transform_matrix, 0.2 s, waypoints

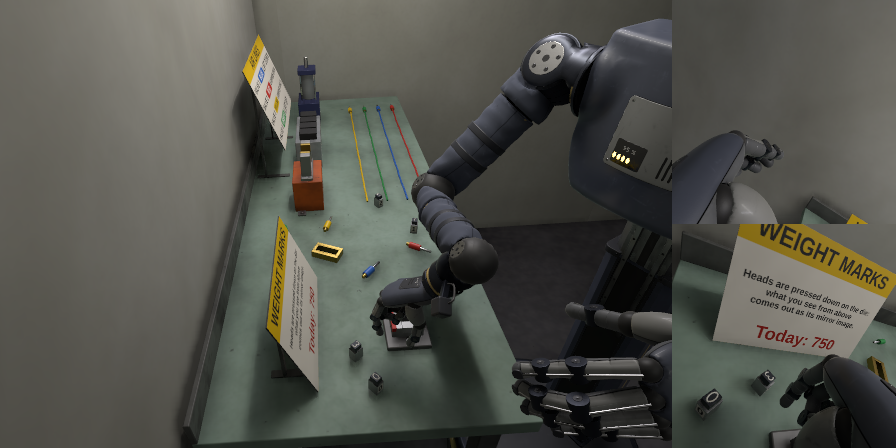R 504 -120 75, 12 7 -99, 54 -84 0, 28, tips 15 17 124, 16 76 125, 6 44 74, -10 41 65, -22 39 59. L 541 156 389, 29 -85 -44, -96 -26 -12, 96, tips 15 12 123, 21 -106 124, 4 -106 125, -13 -107 122, -28 -104 102. Base. Camera 823 274 714, -37 -71 -60, -87 50 -4
right matrix: 0.835 0.538 0.117 0.504 0.533 -0.843 0.070 -0.120 0.137 0.004 -0.991 0.075; gripper: 0.028; thumb: 0.015 0.017 0.124; index: 0.016 0.076 0.125; middle: 0.006 0.044 0.074; ring: -0.010 0.041 0.065; little: -0.022 0.039 0.059
left matrix: 0.007 -0.958 0.286 0.541 -0.457 -0.257 -0.852 0.156 0.890 -0.124 -0.439 0.389; gripper: 0.096; thumb: 0.015 0.012 0.123; index: 0.021 -0.106 0.124; middle: 0.004 -0.106 0.125; ring: -0.013 -0.107 0.122; little: -0.028 -0.104 0.102
base: 0.000 0.000 0.000

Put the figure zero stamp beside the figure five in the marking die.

right matrix: 0.885 0.416 0.211 0.524 0.405 -0.910 0.093 -0.101 0.231 0.003 -0.973 0.074; gripper: 0.027; middle: 0.006 0.043 0.073; ring: -0.010 0.040 0.066; little: -0.021 0.039 0.059
left matrix: 0.007 -0.958 0.286 0.541 -0.456 -0.257 -0.852 0.157 0.890 -0.125 -0.439 0.389
